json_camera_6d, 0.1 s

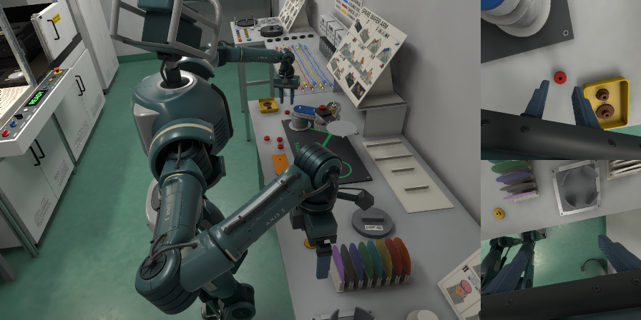R 145 174 706, 9 80 60, 10 59 -80, 110. L 214 -271 1629, 9 80 59, -92 -16 36, 36. Base. Camera 837, -9 -80 -60
{"right": {"position": [0.145, 0.174, 0.706], "rotation": [0.990, -0.135, 0.029, 0.104, 0.591, -0.800], "gripper": 0.110}, "left": {"position": [0.214, -0.271, 1.629], "rotation": [-0.379, 0.576, -0.725, -0.921, -0.158, 0.356], "gripper": 0.036}, "base": [0.000, 0.000, 0.000]}

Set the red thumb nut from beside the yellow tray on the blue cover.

{"right": {"position": [0.145, 0.175, 0.706], "rotation": [0.990, -0.135, 0.030, 0.104, 0.591, -0.800], "gripper": 0.110}, "left": {"position": [0.214, -0.268, 1.632], "rotation": [-0.353, 0.580, -0.734, -0.931, -0.143, 0.335], "gripper": 0.036}, "base": [0.000, 0.000, 0.000]}
